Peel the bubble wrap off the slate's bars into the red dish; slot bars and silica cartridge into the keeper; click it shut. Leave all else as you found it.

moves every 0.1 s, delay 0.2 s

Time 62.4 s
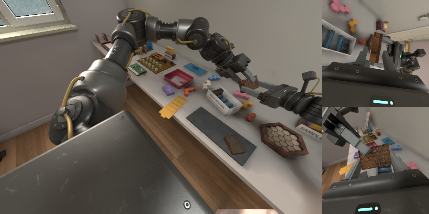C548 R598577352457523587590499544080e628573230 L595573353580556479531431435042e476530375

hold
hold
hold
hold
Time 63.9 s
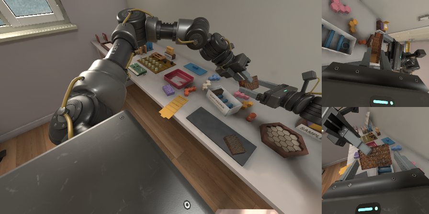C548 R598576351457524587590499544101e629573229 L595574353580556479531431435024e476530375

R508502466495502499500 L497519516515501507500
R501512465491504497500 L497521518517501508500
R493521464487504496500 L496522520518501508500
R488526465485505495500 L495522520518501508500
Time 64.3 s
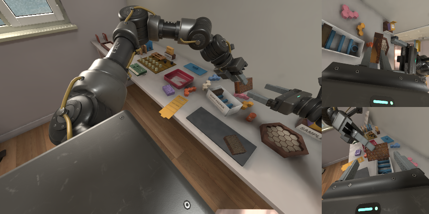C548 R601577339460528587591500542101e634572217 L593581359575566489535447423024e480527374

R486529465484506495472 L495522521518501508500
R486530465484506495500 L496522521518502508500e515492494
R487529464483506495500 L496521520517502508500
R487529464483506495500 L496518518516501507500
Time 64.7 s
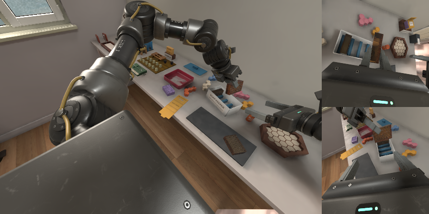C548 R597586326468546583594502535100e637571212 L592589367567574504538470413024e485525373

R487530463483506495500 L496515515513501506500
R487529463483506495500 L497510511509500504500
R487526465484505495500 L499505505505500502500
R487525468485505496500e498478514
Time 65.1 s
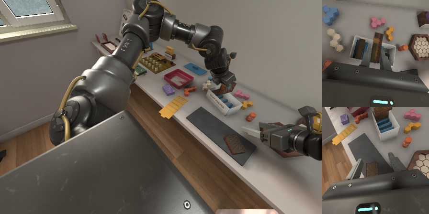C548 R591601309481569570597502524073e638564211 L590598375558578521538497407024e492523370

R490519475488504497500e500474511
R494513483492503498500e498479509
R497507490495502499500e500487505
hold
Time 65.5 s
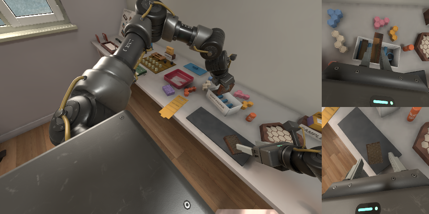C548 R587609297489581558598501518073e638557215 L590599376557578524538500407024e492523370

hold
hold
hold
hold
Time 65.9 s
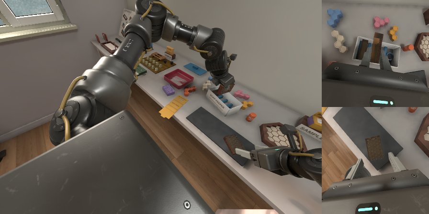C548 R587611295491583554599500516073e637554216 L590599376557578523538500407024e492523370

L499503500
L499508500
L500516500
R500501500 L500521501500500499500
R499508503 L500523500
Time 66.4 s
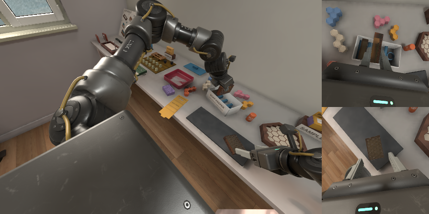C548 R587611295491584554599500516073e637554216 L590601376557578523538500407024e492525370

R498515506 L499523500501501499500
R497520509 L500521500
R497520510500500499500 L500517500
R497519510 L500513500e503505500
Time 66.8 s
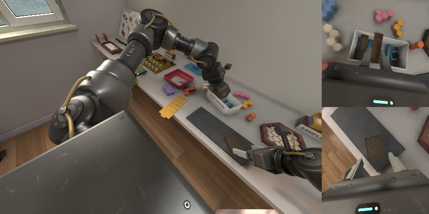C548 R586616297491584554599500516073e636559218 L590612376558578524537500407024e493532372

R498515509 L499511500
R499510506 L500507500
R499505503 L500504500
L500501500
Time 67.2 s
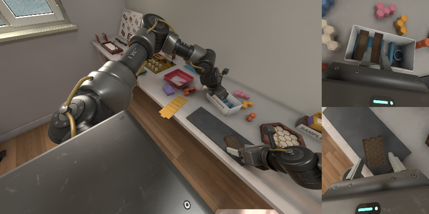C548 R585623301491584554599500516073e635564221 L590617376558578523537500407024e494535372

R500500500
hold
R500500500500500500476 L500499499500500500510
L500499500500500500507
hold
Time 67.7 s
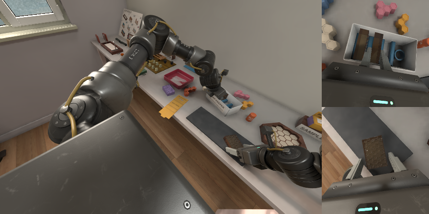C548 R585624301491584554599500516073e634565221 L590618376559578523537500407024e495535372

hold
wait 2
R500498500500500500495
R500493500 L500495499
R499485501501499500500 L499488499
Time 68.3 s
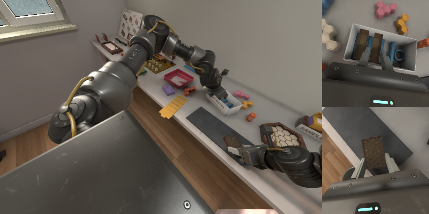C548 R585624301491584554599500516053e634565221 L590618376559578523537500407031e495535372

R498477504502498499500 L498478499499500500500
R497473509504496497500 L495471499498501500500
R495475517507492495500 L489465497495504501500
R493480524511489493500 L480463496492508503500
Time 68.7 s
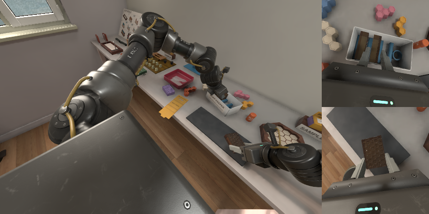C548 R585618302491583555598499518053e635561222 L589613376559578523537500407031e493532372

R492482528512487492500 L473460495489511504500
R492483528512487492500 L469460493487512504511e464480501
R492483528513487492500 L468459492486512504500e466481499
R492483527513487491500 L467459492485513504500e471484498
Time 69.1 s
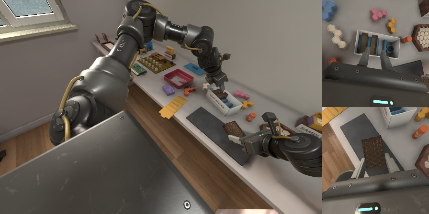C548 R582608313489575565593485533053e633559225 L580595374557582505526488404031e478522373

R492482527513487491500 L466458492485513504500
R492482527513487492500 L466458492486513504500
R491483527513487492500 L469462493487512504500
R491482527513487492500 L473466493488511504500
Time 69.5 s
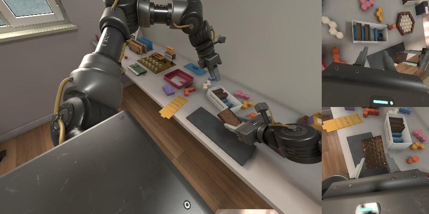C548 R578601325484563576582466546053e632563227 L566577371552583478509469405042e467516372

R491483526512487492500 L480475495491508503500
R492483526512487492500 L488485497494505502500
R491482526513487492500 L494493499
R491482526513487492500
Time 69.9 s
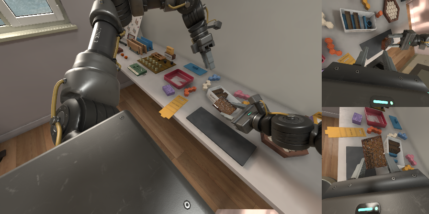C548 R575595335477553582569450552053e630565230 L557565369545580461499457410042e464512370

R491483526513487492500
R491483525512487492500
R490483525512487492500
R490483525513487491500
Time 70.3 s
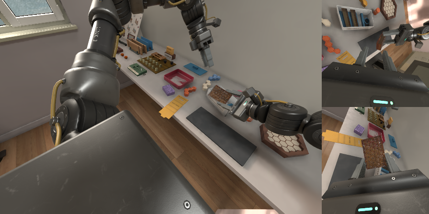C548 R570586348464540585549431553053e626566236 L555564368543580458498454411042e464511370

R491484523512488492500
R492485521510489493500
R494489515508492495500e492490513
R496493509505496497500e496489507
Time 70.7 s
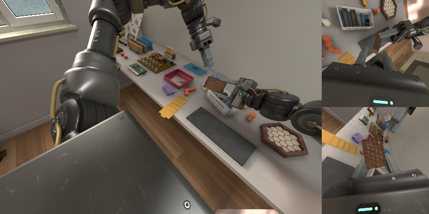C548 R567580357454531583533419548053e623564241 L555564368543580458498454411042e465511370

R499496503502498499500e498495504
Re500498500
hold
hold
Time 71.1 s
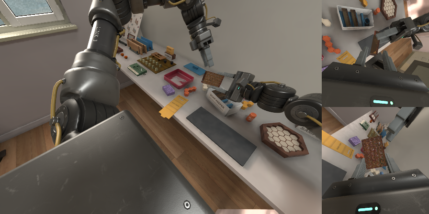C548 R565577362449527581524414544053e620560245 L555564368543580458498454411042e465511370

L503507496
L506514492
L508518490500500501500
L508517491
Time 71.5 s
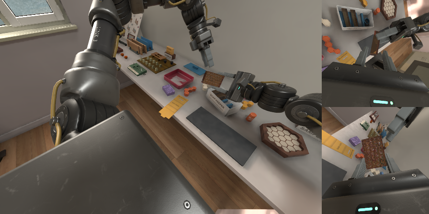C548 R565577362449527581525414544053e620560245 L556564368543580458498454411042e465511370

L507513492
L504508495
hold
L500501499
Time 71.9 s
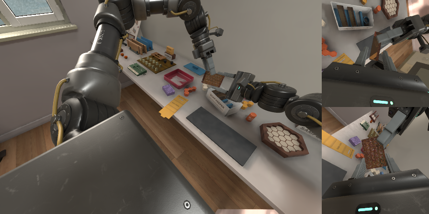C548 R565577362449527581525414544053e620560245 L559572364542580458498454411042e467515372

hold
L500500500500500500477
L500499500
hold
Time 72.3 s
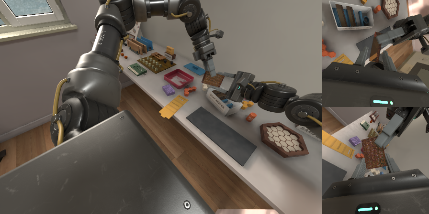C548 R565577362449527581525414544053e620560245 L559573364542580458498454411042e467516372

hold
hold
L500500499500500500495
R500500500500500500520
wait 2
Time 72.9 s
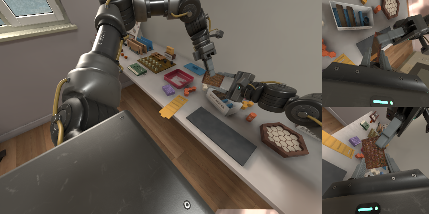C548 R565577361449527581525414544053e620560245 L559572364542580458498454411024e467516372

L500499500
R502499496 L502500500501500499500
R505497491 L505503500502498499500
R512494481 L511508500505496498500
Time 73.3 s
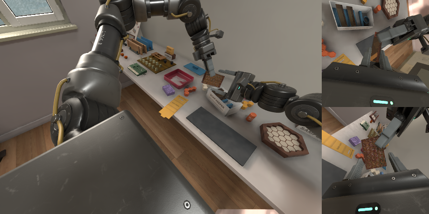C548 R565577361449527581525414544073e621560244 L560573364543580458498455411024e467516372

R520492471500501500500 L519514501508493498500
R528492463500503500500 L525519501510490497500e510501500
R534495459500506500500 L530522501512489496500e514503500
R535498460500507500500 L531522501514488495500
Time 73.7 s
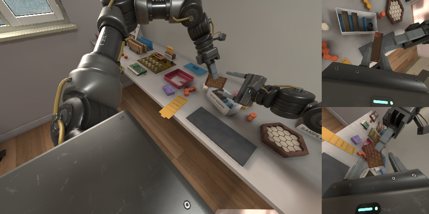C548 R573574350451527583526414544073e629559233 L567579364548583471506464407024e470517372

R534500464500507500500 L530523502514488496500
R528500471500505500500 L530523503514488496500
R519500480500504500500 L530523503514488495500
R510500489 L529521503513488495500
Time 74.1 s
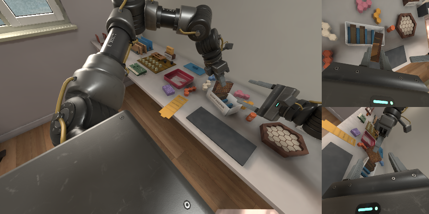C548 R587574335459527587530414541073e637560216 L580588366556583497520483404023e480519372

R503500496 L526520503512489496500
L520516502510492497500
L514510501507494498500
L507504501
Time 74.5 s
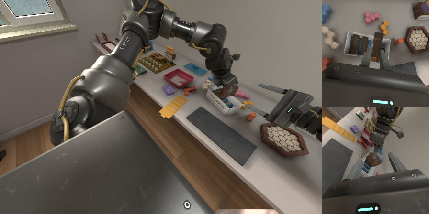C548 R590574332461527588530414540073e638560212 L590596366559579518533496406023e490521370

L502502500
hold
L499500500501500500500
L500499500
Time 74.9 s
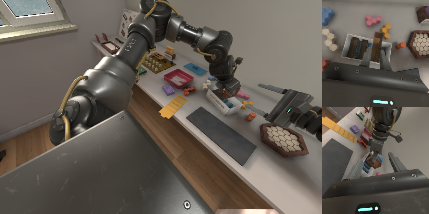C548 R590574332461527588530414540073e638560212 L593598367559577523537500407023e496523368

hold
L500501500
L500505500
R500500500 L500511500
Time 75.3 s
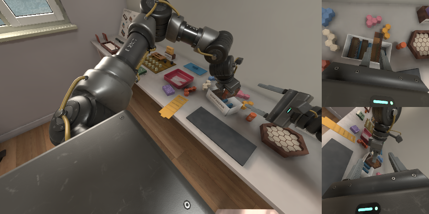C548 R590574332461527588530414540073e638560212 L593598367559577524537501407023e497523368

L500518500500499499500e503509502
L500523500
L500524500
L500521500
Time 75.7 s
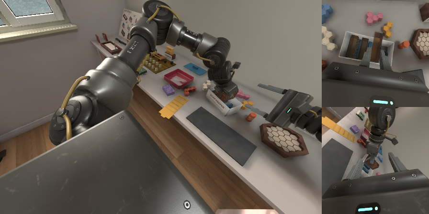C548 R590574332461527588530414540073e638560212 L593604367559577524538500407023e498525369

L500518500
L500515499
L500512499
L500509500
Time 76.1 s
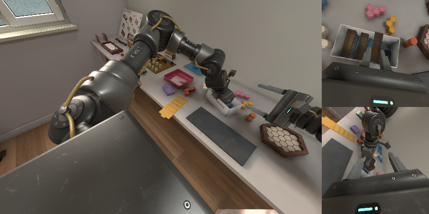C548 R590574332461527588530414540073e638560212 L593614367559577524538500407023e499533370

L500506500
L499503500500500500510
L499501500500500500508
hold
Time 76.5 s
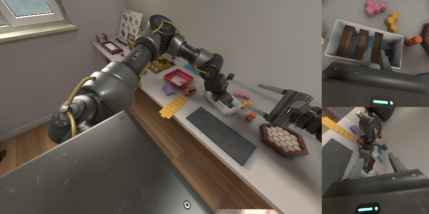C548 R590574332461527588530414540073e638560212 L593617367559577524538500407026e500535370

hold
L500498500
L500494500
L500488500
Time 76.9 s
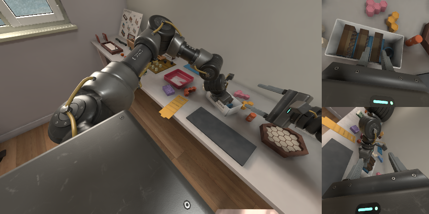C548 R590574332461527588530414540073e638560212 L593617367559577524538500407031e500535370

L500480499
L500473498e498479496
L500467497500499500500
L501466496
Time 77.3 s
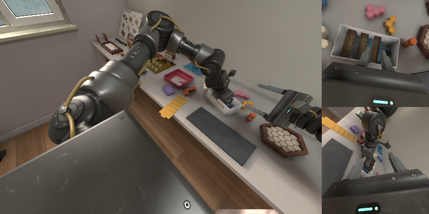C548 R590574332461527588530414540073e638560212 L593609367559577524538500407031e499530370

L501471495500499501500
L500481497500499501500
L501491499
hold
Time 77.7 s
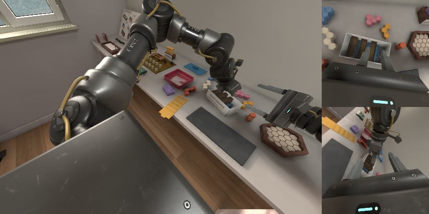C548 R590574332461527588530414540073e638560212 L593598365559577525539500408031e498523368

L500500500
hold
B504500498
B517500491
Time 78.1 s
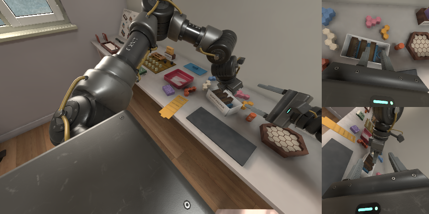C548 R590574332461527588530414540073e638560212 L593597365559577525539500408031e498521367

B533499482
B545499473
L507505502 B548499471
R503501500 B544499474
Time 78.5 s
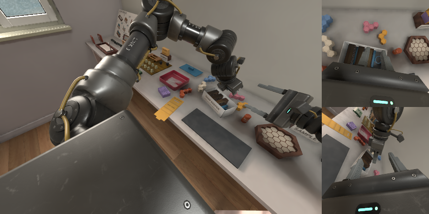C548 R590574332461527588530413540073e639560212 L594597365559577525539500408031e499521367

B532499481
L494496498 B515499491
R494497497
hold
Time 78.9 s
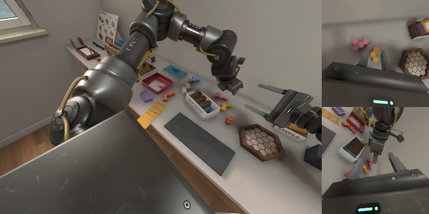C549 R589575332460527588531414541073e636560211 L593598365558577525539500408031e496521366

hold
L502501500
hold
hold
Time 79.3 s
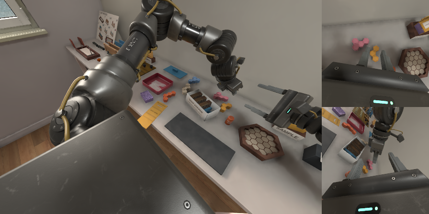C548 R590574332461527588530414540073e639560212 L593597365559577525539500408031e499521367

hold
hold
L500500500
hold
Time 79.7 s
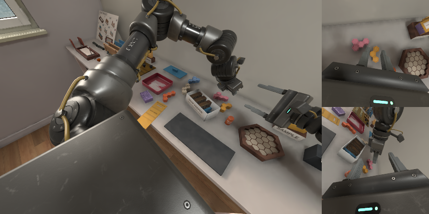C548 R590574332461527588530414540073e639560212 L593597365559577525539500408031e499521367

R501501500499500501500 L499500502 B500500500
R500503500498501501500 L495499505500499500500
R500506500495503503500 L489499511500497500500
R501511501491504505500 L482500520500495500500
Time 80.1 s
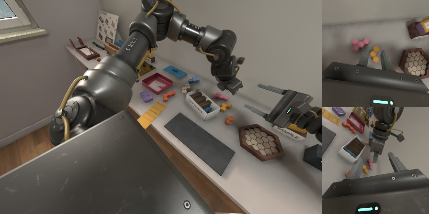C548 R590574332460528588531414541073e638560212 L593597365558577525539500408031e498521367

R502515501488505507475 L476500529500493500500
R503519501486506508500 L472500535500491500500
R503520501485507509500 L469500538500490500500e471501508
R503519500485508509500 L468500538500490500500e470500507
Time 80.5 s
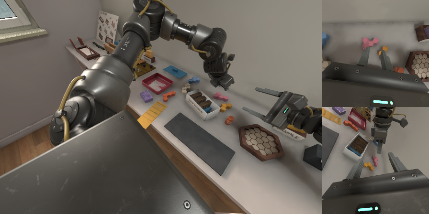C548 R590580333463537586540424550073e638559214 L585597375556577530547500412031e491522370

R502519500485507509500 L469500536500491500500
R502519500485507509500 L473499532500492500500
R503520500484507509500 L478500526500494500500
R503520500484507509500 L486500517500496500500
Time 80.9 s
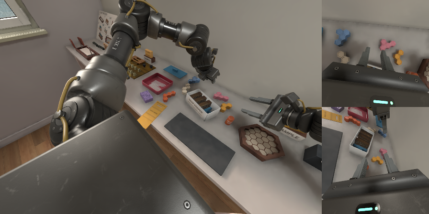C548 R592588333466550579556443560048e637557218 L572597391552577537559500419031e479523373

R502520500485507509500 L492500509501497500500
R502519499485507509500
R502518499485507509500 L500500500
R502519499485507509500
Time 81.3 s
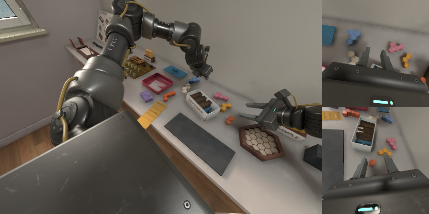C548 R593598333466564569570468564048e633555226 L566597397550577541563500423031e473524374

R501519500485507509500
R502517500486506508500
R501513499489505507500
R501509499493504505500
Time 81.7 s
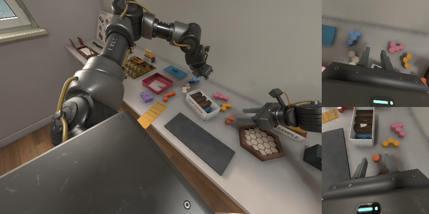C548 R594605333463574557579492561048e630554232 L566597397549577541563501423031e473524374

R501505499496502502500
hold
hold
R497506503
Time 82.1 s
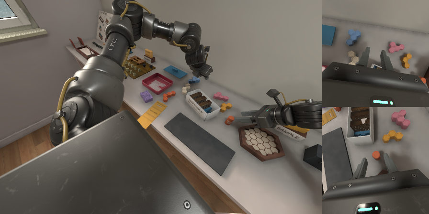C548 R594608333462576553581500559048e628555235 L566597397549577541563501422031e473524374

R495513507
R493519510
R492519511
R492516511
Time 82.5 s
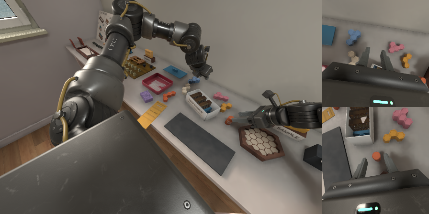C548 R592613335462576553581500559048e627557237 L566597397549577541563501422031e473524374

R494513508
R496509506
R498505504
R499502502
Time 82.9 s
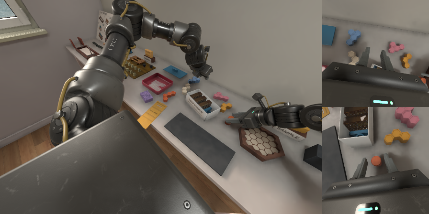C548 R589619339462576553581500559048e624561241 L566597397549577541563501422031e473524374

hold
hold
R500499499500500500475
hold
hold
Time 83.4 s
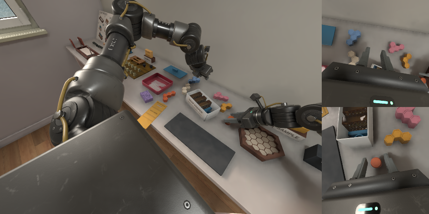C548 R589619339462576553581500559048e623561241 L566597397549577541563501422031e473524374

R500500500
hold
hold
R500497500 L498500503
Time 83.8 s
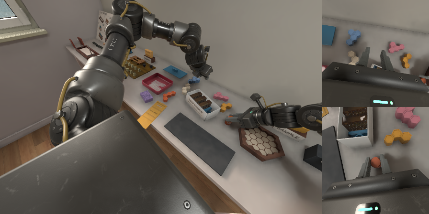C548 R589619339462576553581500559027e623561241 L566597397549577541563501422031e473524374

R500491500500500500495 L495502508
R499480500 L488504516
R497469501 L481507527499499501500
R489465505500501500500 L475509537499498501539e479508503
R478467512500502500500 L471511543499498500500e477510503
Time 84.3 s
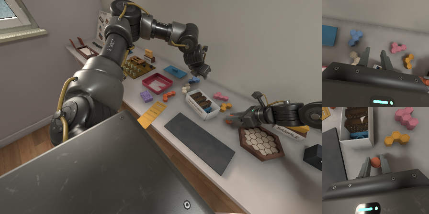C548 R589614339462576553581500559027e623556241 L562598402549577541563501423031e468527375

R468474518500503500500 L470511544500498500500e476515503
R462480521500504500500 L469512545500498500500e478519503
R461488521500504500500 L469512545500498500500e483519503
R465497519500503500500 L469511546500498501500e487512501
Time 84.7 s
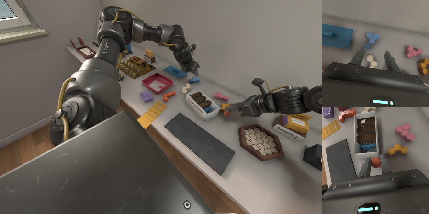C548 R579601345464576554583500556027e618550249 L551603420547578541566500424070e459533377

R476502513500502500500 L470511545500498501500
R489502506 L470511545500498500500
R498500501 L471511542499498500500
L473510539500498501500
